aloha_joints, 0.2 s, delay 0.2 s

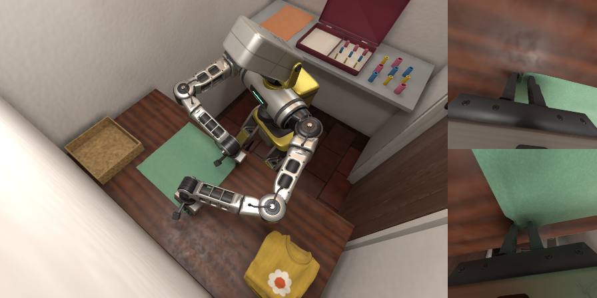R joints 82 -3 -104 102 97 -81 82, 220 63 836, -29 -11 -95, 37 -93 0, 22. L joints 76 35 -87 85 -109 81 73, 523 182 835, 13 5 -99, 37 -93 0, 22. Torso joints 387. Base. Camera 555 479 1811, -27 -43 -86, -87 48 3
[1.318, 0.613, -1.520, 1.477, -1.903, 1.414, 1.266, 0.20, 1.426, -0.044, -1.808, 1.785, 1.693, -1.413, 1.431, 0.20, 0.387, 0.000, 0.000, 0.000]

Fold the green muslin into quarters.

[1.317, 0.599, -1.519, 1.463, -1.903, 1.413, 1.266, 0.13, 1.425, -0.027, -1.813, 1.796, 1.690, -1.413, 1.426, 0.13, 0.386, 0.000, 0.000, 0.000]
